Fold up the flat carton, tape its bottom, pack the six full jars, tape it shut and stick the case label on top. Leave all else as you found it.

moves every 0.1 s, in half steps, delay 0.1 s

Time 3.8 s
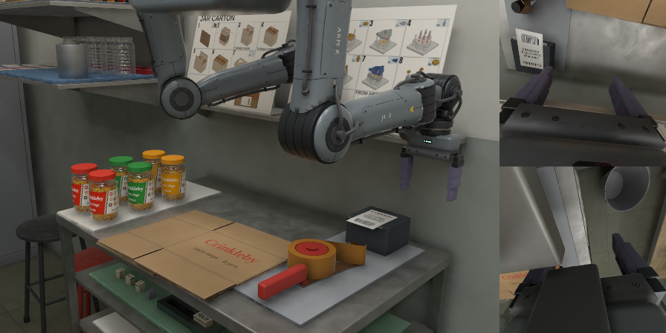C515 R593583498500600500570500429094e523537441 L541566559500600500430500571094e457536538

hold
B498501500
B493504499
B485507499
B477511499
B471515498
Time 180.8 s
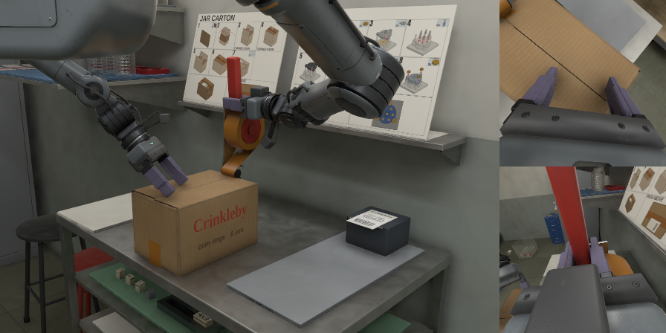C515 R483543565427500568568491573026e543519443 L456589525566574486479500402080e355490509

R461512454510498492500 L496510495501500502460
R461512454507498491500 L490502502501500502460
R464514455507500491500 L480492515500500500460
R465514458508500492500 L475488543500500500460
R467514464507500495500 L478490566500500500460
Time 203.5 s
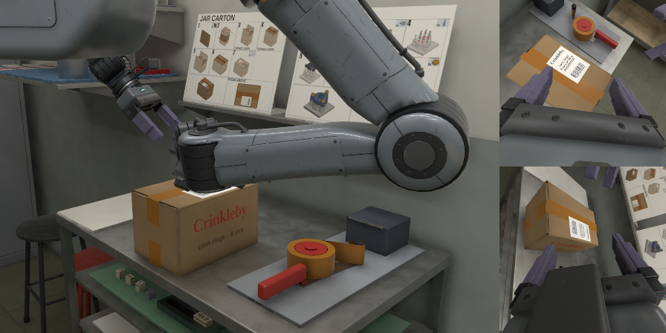C515 R470562484485537592537416540094e547530387 L452558528568570477468500405094e345472510

done
